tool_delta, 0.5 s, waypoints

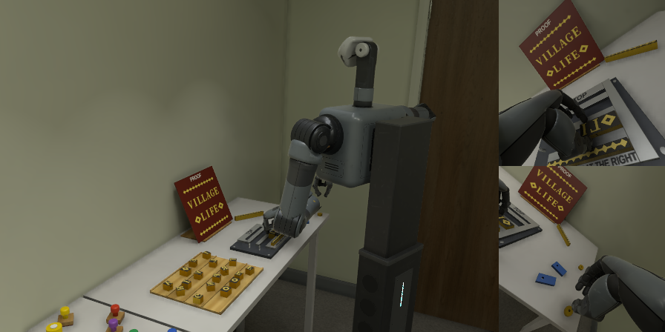R 357 687 2013, -1 100 1, -90 -2 44, 16, tips 17 31 124, 25 63 125, 6 63 125, -13 41 67. L 111 775 1754, -3 100 1, 98 3 -21, 14, tips 16 -26 123, 25 -67 124, 6 -45 63, -13 -42 57. Base. Camera 1613, 1 27 96, 100 -2 0

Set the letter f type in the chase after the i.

Rt500500500i500500500m500500500r500500499 L450494455500499472506t500505500i500496500m500502507r500501505 B500500500
